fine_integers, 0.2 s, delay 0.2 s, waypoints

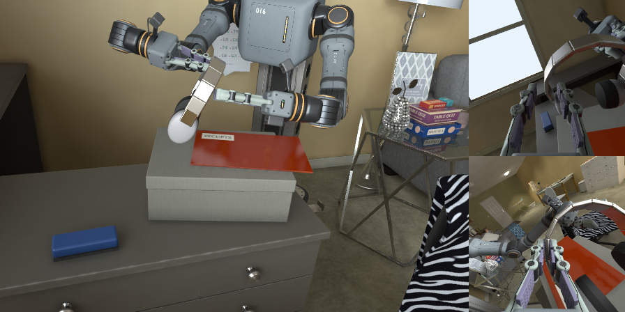R 611 29 995, -17 97 -16, 85 7 -52, 8. L 713 124 966, 53 -84 12, -77 -53 -34, 37. Camera 1383 452 1210, -82 -35 -46, -43 90 9
61051,2900,99532,-14670,-9988,-6157,751,71265,12438,96563,14123,-11455,19327,3671

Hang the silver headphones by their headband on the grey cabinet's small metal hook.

61042,2844,99576,-14654,-10013,-6192,5,73328,8793,97159,14240,-11482,19333,3672
